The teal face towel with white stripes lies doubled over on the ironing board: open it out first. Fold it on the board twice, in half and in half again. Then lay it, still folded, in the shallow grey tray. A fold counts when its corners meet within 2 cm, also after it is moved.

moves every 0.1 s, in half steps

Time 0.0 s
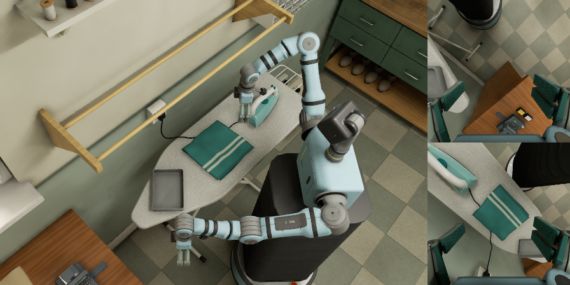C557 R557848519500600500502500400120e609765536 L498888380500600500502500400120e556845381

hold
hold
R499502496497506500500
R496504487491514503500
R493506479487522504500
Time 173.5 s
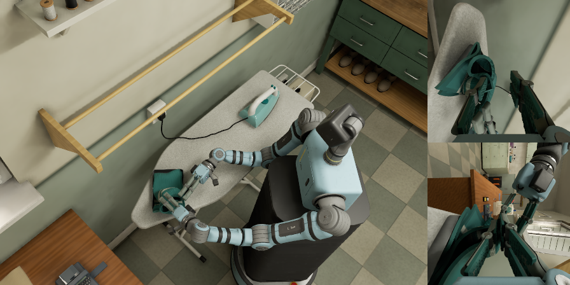C557 R497895438439517423490401486004e592891485 L480889429445542572453413515048e572875386

L470496512489498505500
L470502509488500508500
L472508505488500508500
L472510502487498507500
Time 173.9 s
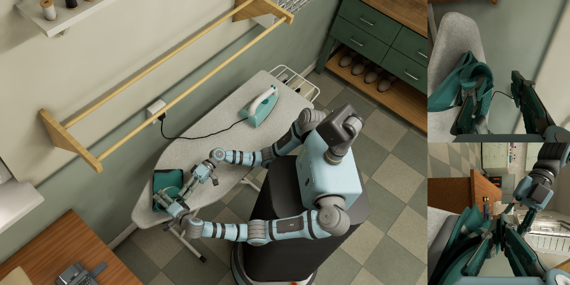C557 R497895438439517423490401486004e592891485 L474890430443545569458412522050e568869388

L472510499489498505500
L475508499490498507500
L486504500
hold
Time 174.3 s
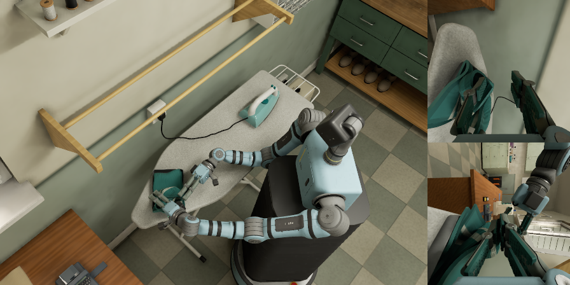C557 R497895438439517423490401487004e592891485 L470891430441546566460412526050e564864389

hold
hold
hold
hold
L509502495493506501497
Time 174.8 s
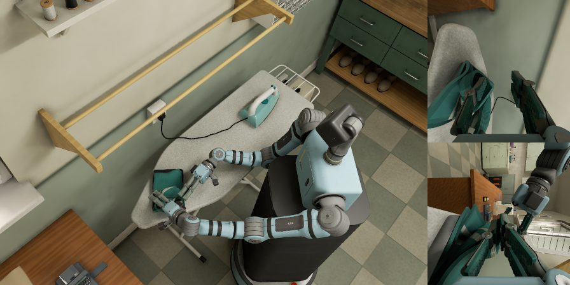C557 R497895438439517423490401486004e592891485 L470891430441546566460412526050e565865389

L519502491486512502494
L526500489482514504500
L529500489482514504496
L529500489480516505500
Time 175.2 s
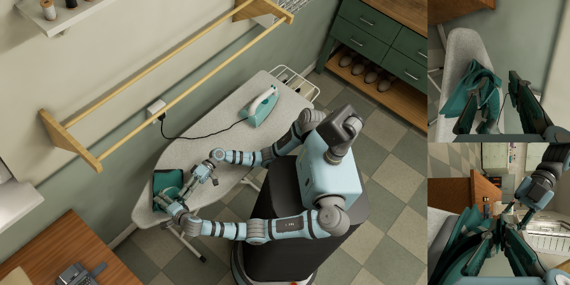C557 R497895438439517423490401487004e592891485 L475892428445553565466415541040e566867389

L526502489482516504500
L516500493489510503500
hold
hold
hold
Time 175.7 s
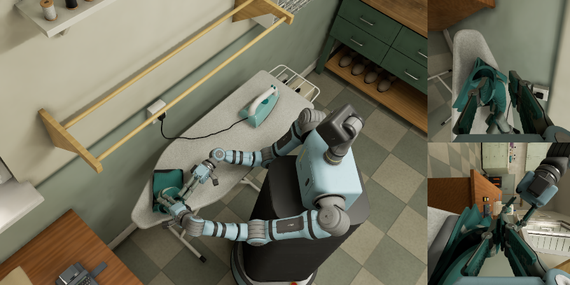C557 R497895438439517423490401486004e592891485 L478892427448557564470418549040e567869388

hold
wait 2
L503500500500500500496
L506502503
L508502509500500500490
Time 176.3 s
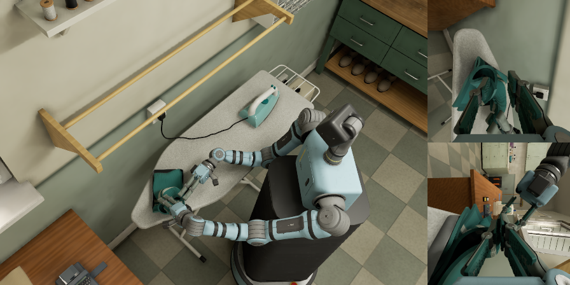C557 R497895438439517423490401486004e592891485 L479892427448557564470418549033e568869388

L508504512
L508504509500500500488
L507506504
L503506500500502500480
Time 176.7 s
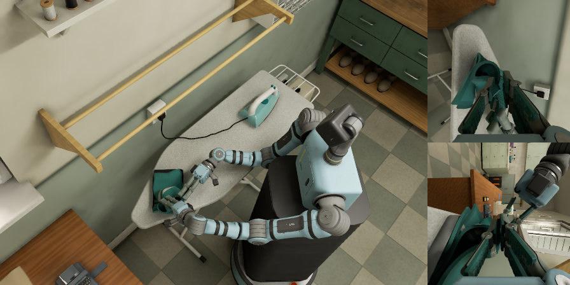C557 R497895438439517423490401487004e592891485 L480893429448557564470418549014e569871390

L501506499
L500508497500500500500
hold
hold
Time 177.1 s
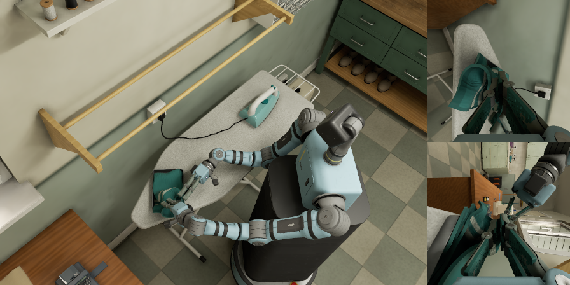C557 R497895438439517423490401486004e592891485 L480894428449557564470418549000e569871389

hold
hold
hold
hold
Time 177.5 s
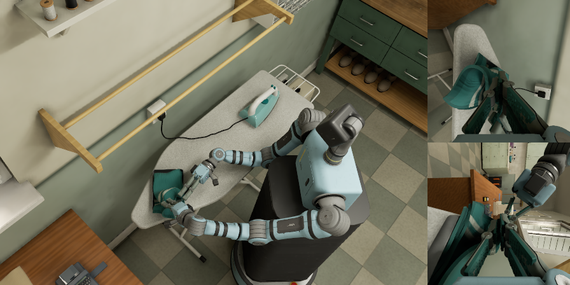C557 R497895438439517423490401486004e592891485 L480894428449557564470418549000e569871389

hold
hold
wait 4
R500498503 L515494478503500500510
R498496507 L529490455506500500515
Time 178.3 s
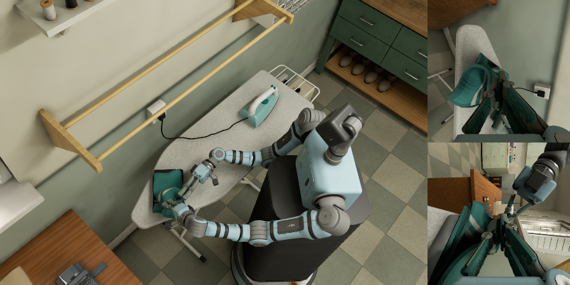C557 R497895438439517423490401487004e592891485 L481894427448557564470418549000e570872388

R498496507 L538490447507500502500
R500496506 L539496451510500502530
R498498507 L545506460517500506500
R498496507 L547516471522500509527
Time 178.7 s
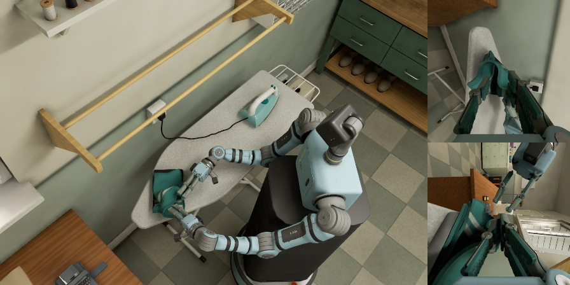C557 R497894440439517423490401486004e592891486 L491894416446549569472413540038e578880380

R498496507500502500500 L544524483524500510500
R498496507 L537532490520500509500
R498498507 L526538498511500506500
R497498508 L517540500
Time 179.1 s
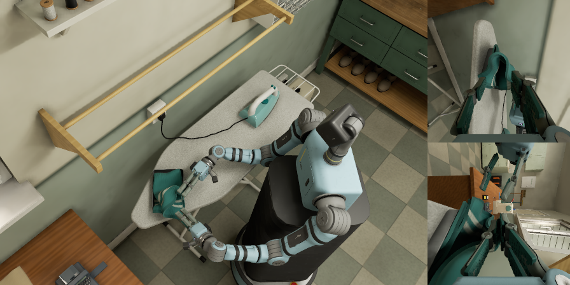C557 R496893441438517423490401486004e592891487 L497899414444538573477408531050e589887375

R497498508 L510542504
R497498508 L507540504
R498496507 L506542506
R498496507 L506538503500500500500
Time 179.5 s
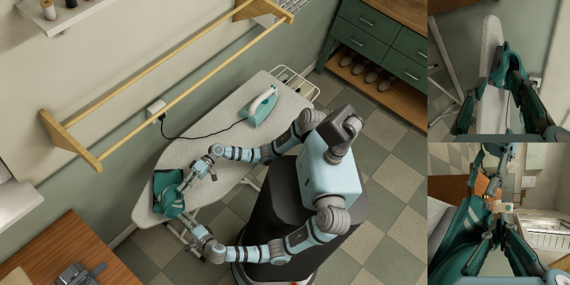C557 R496893443438517423490401487004e591891489 L499909415444538574477407530050e591889376

R498498504501500499500 L504526502
hold
R500500500500500500500
hold
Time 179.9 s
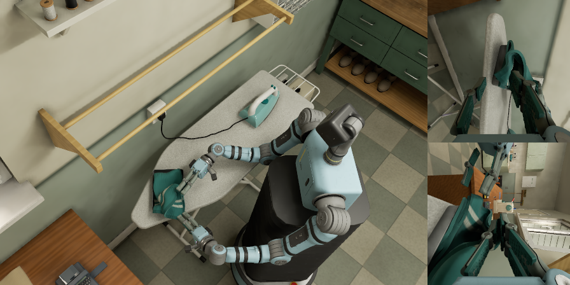C557 R496893444438518423489402486004e591890489 L499911416444538574477407530050e592889376

hold
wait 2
L500500503
L491500514
L481500524
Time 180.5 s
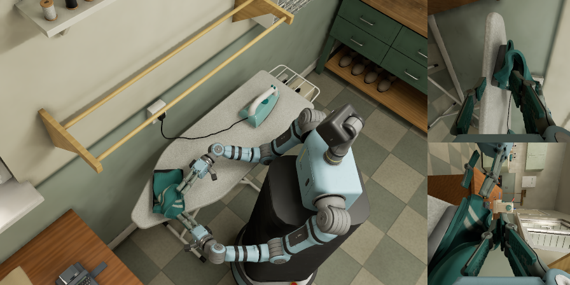C557 R496893444438518423489402486004e591890489 L498911417444538574477407530050e591889377

L477500531
L478500529
L482498525
L487496518500500500486
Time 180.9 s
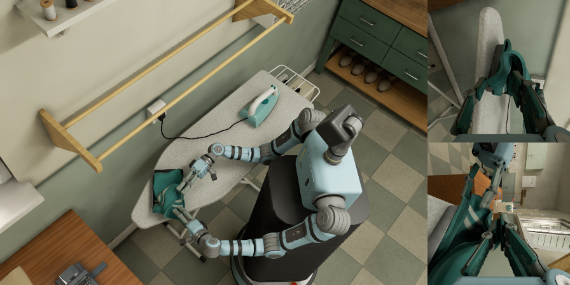C557 R496893444438518423489402486004e591890489 L493911423444538574477407530050e586886382

L494492508
L501490499500500500476
L503490494
L503494494500500500490
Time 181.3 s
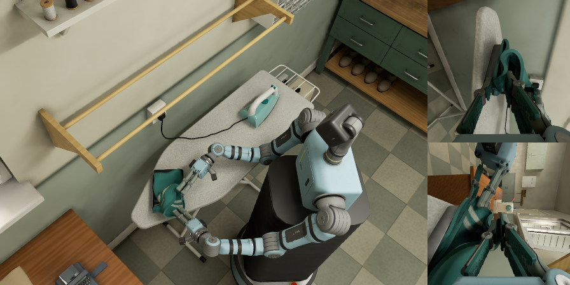C557 R496893444438518423489402486004e591890489 L493909423444538574477407530021e586886382

L503496497501500501490
L503500497501500501492
L503504497500500500493
hold
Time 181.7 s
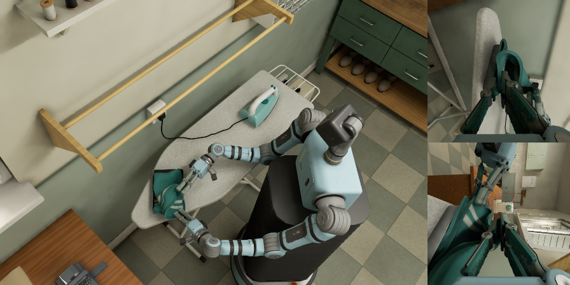C557 R496893444438518423489402486004e591890489 L494909422444537574478407530006e586886382

hold
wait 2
L504492499
L510484499
L514484500
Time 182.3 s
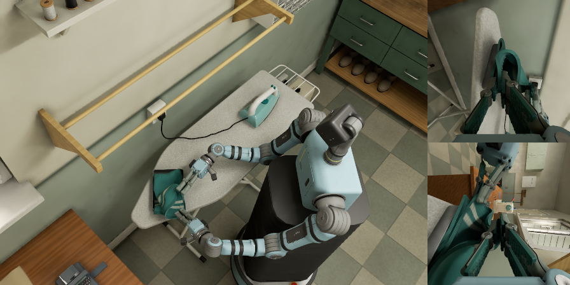C557 R496893444438518423489402486004e591890489 L495908422444538574477407530006e587887381

L514490506501502499500
L514496512501506499500
L514498514
L511500517501506501500
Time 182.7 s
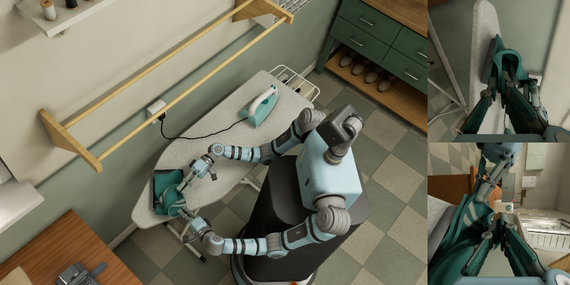C557 R496893444438518423489402486004e591890489 L498907424446538575478407530006e589888382

L507502519501506501500
L503502511
L501500504
hold
hold
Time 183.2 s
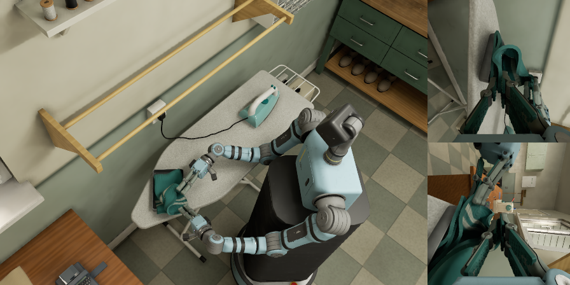C557 R496893444438518423489402486004e591890489 L498907427447537577479407530006e589888383

L500498500500500500512
L501498499
L502498496499500499525
L500500494
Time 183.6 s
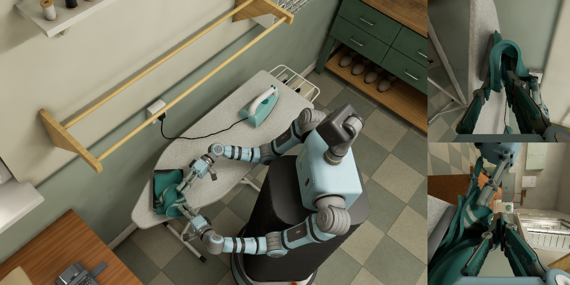C557 R496893444438518423489402486004e591890489 L498907426448538576478407531034e589888383

L499504493500500500522
L502512490
L502518484500500500506
L505520476
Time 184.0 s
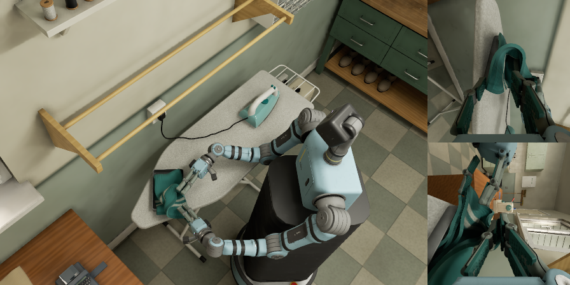C557 R496893444438518423489402486004e591890489 L499910423448538576478407531050e589888382

L506516472
L506508480
L503502492
hold
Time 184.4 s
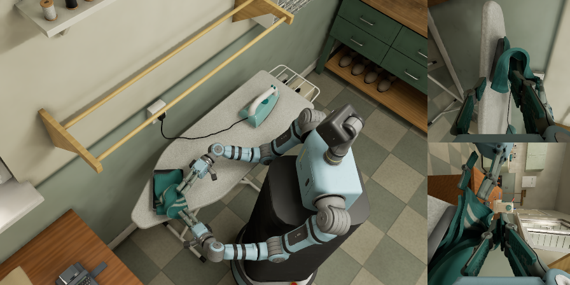C557 R496893444438518423489402486004e591890489 L499911420448538576478407531050e590888379

hold
hold
L497500511499502501497
L494498520499502501485
L494494514
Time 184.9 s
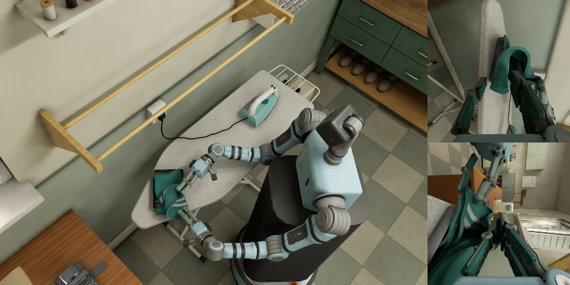C557 R496893444438518423489402486004e591890489 L499911422448538577479407532042e589888380

L500490503500500500481
L504488496
L503490494501500501490
L502494496501500501490
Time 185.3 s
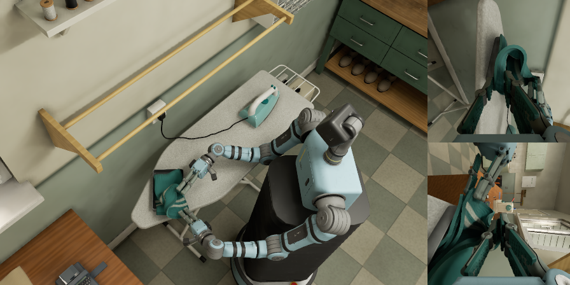C557 R496893444438518423489402486004e591890489 L499909422448538577479407531017e589888380

L503498497500500500492
L501500499500500500493
L501502499
L501500499
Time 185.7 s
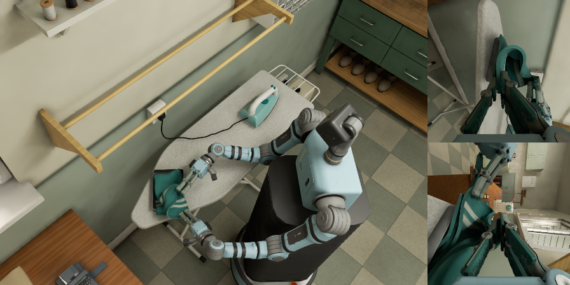C557 R496893444438518423489402486004e591890489 L499909422448537577479407531005e589888380

L501496499
hold
L500498500500500500490
hold
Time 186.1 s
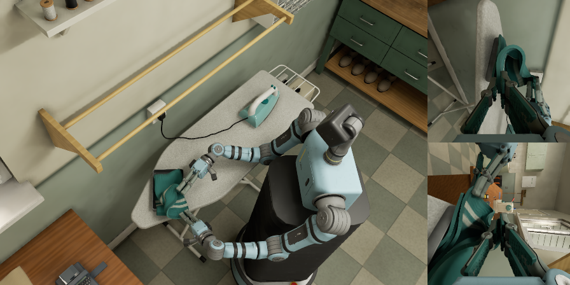C557 R496893444438518423489402486004e591890489 L499909421448537577479407531005e589888380

hold
R500494503 L500484503506498503500
R501490504 L501470504511498506500
R501488507 L503466509515498507500
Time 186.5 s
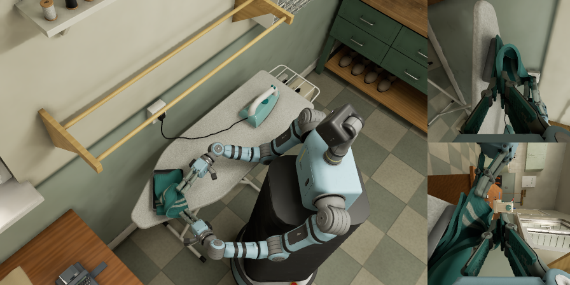C557 R496892444438518423489402486004e591890489 L499907422447536577480407529004e590889380

R500488506 L501470513514498509500
R500488506 L498476518513498507500
R500488506 L497484525
R500490506 L498492532
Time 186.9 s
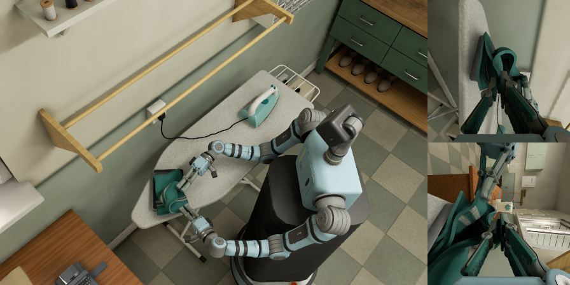C557 R496889445438518423489402486004e590890491 L499901425444526579484403521004e591889382

R500490506 L498496535
L499498523
R501496501
hold
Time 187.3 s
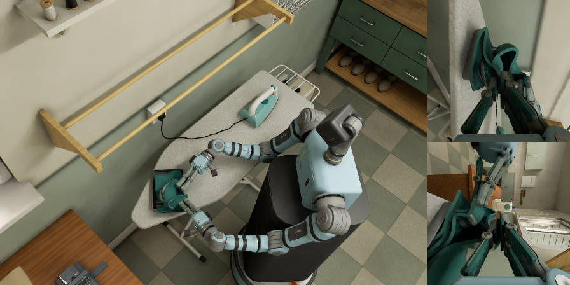C557 R496888446438518423489402486004e590890491 L499901430444526579484403521004e591889385

hold
hold
L500500500
hold
L502502490
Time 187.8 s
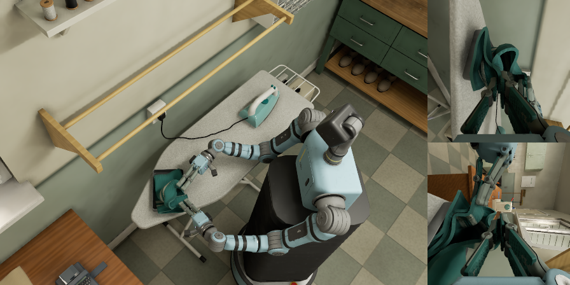C557 R496888446438518423489402486004e590890491 L499901430444526579484403521004e591889385

L502508476500500503500
L502512470496500498500
L502516473490500493500
L502514487486502491500
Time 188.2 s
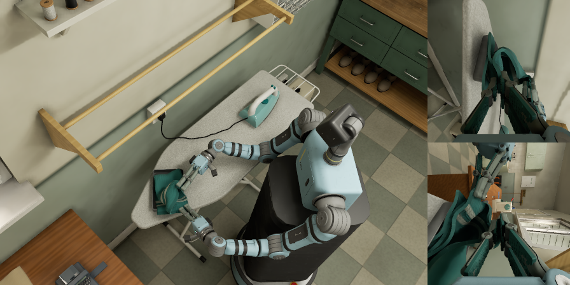C557 R496888446438518423489402486004e590890491 L499904424445531578482405525004e591889382

L501508507487502493500
L501504521492502494500
L501504527
L501504524
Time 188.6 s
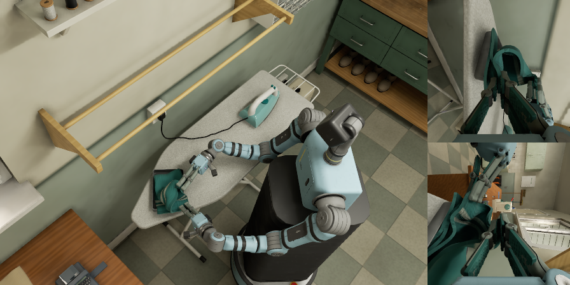C557 R496888446438518423489402486004e590890491 L499905429447537577479407530004e589888384

L501504516499500499500
L503508500
L502510487
L502510482
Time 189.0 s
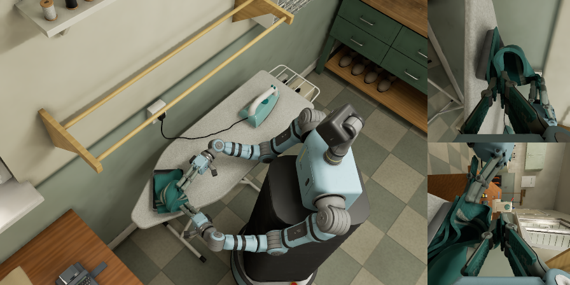C557 R496888446438518423489402486004e590890491 L499906428447537577479407531004e590888385

L502506479
L502502484
L500500492
hold
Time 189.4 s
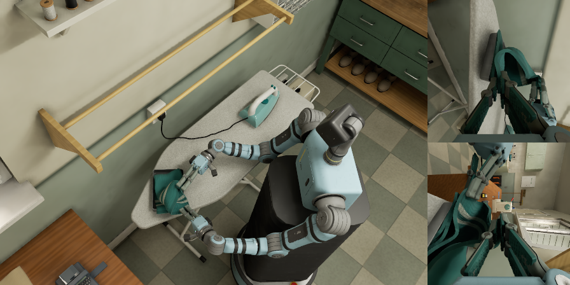C557 R496888446438518423489402486004e590890491 L499907426447537577479407531004e590888383

hold
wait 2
L500488506507498504500
L498474510515498510500
L498470516515498510500
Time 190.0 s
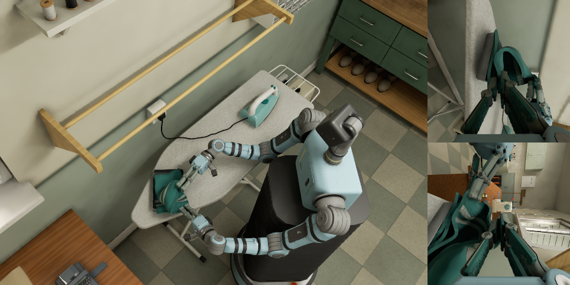C557 R496888446438518423489402486004e590890491 L499905426446534577481406528004e591889383

L498472518511498509500
L500482514
hold
hold
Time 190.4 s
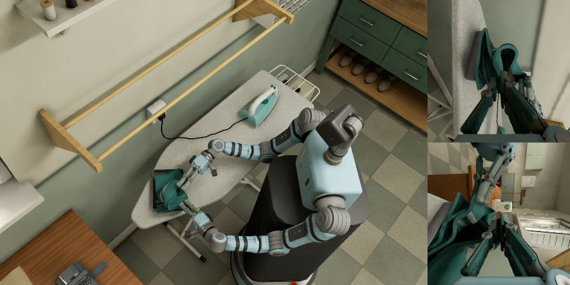C557 R496888446438518423489402486004e590890491 L499901429444527578485404522004e591889385

hold
hold
hold
hold
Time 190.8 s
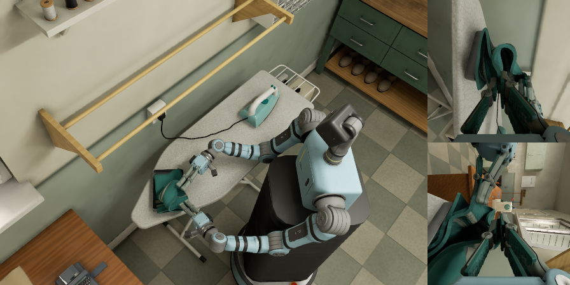C557 R496888446438518423489402486004e590890491 L499901429444526578485404522004e591889385

hold
hold
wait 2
L500510492497502497500
L500520483492504491500
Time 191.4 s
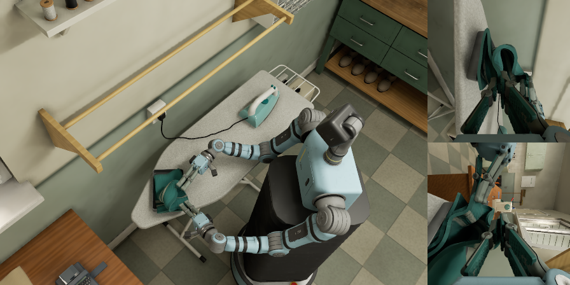C557 R496888446438518423489402486004e590890491 L499902429444528578484404523004e591889384

L500526483488504490500
L502524490486502491510
L502516496492500494507
L501504499497500497513
